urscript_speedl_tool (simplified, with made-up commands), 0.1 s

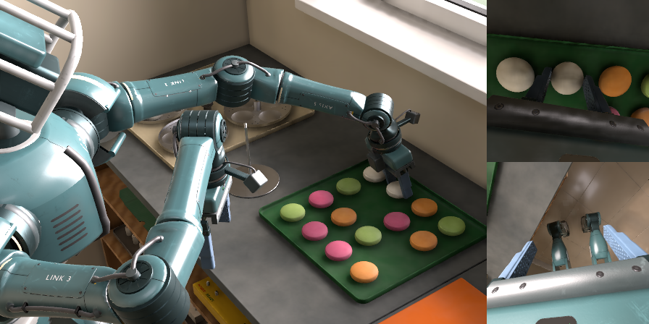R -118 830 1025, 0 100 0, -19 0 -98, 110. L 249 1036 1417, 24 97 9, 41 -1 -91, 52. Base. Camera 1824, -5 55 83, 100 9 0

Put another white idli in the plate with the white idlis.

right: speedl(in_tool([0.000, 0.000, 0.000, 0.00, 0.00, 0.00]), a=5)
right: rq_move(0)
left: speedl(in_tool([0.014, -0.020, -0.119, 0.00, 0.00, 0.00]), a=5)
left: rq_move(138)
set_base([0.000, 0.000, 0.00])
